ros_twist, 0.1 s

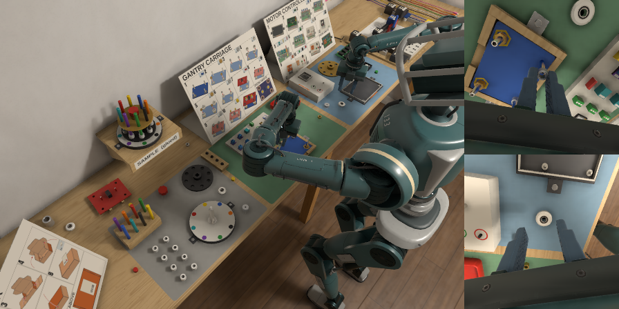R 399 -310 932, 0 0 -100, -94 -33 0, 40. L 432 87 907, 1 1 -100, 94 33 2, 13. Base. Camera -35 861 1946, 42 -46 -78, -74 -68 0

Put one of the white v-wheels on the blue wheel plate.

right_twist: {linear: {x: -0.011, y: 0.034, z: -0.126}, angular: {x: 0.00, y: 0.00, z: 0.00}}
right_gripper: {position: 0.040}
left_twist: {linear: {x: -0.001, y: -0.002, z: -0.018}, angular: {x: 0.00, y: 0.00, z: 0.00}}
left_gripper: {position: 0.000}
cmd_vel: {linear: {x: 0.000, y: 0.000}, angular: {z: 0.00}}
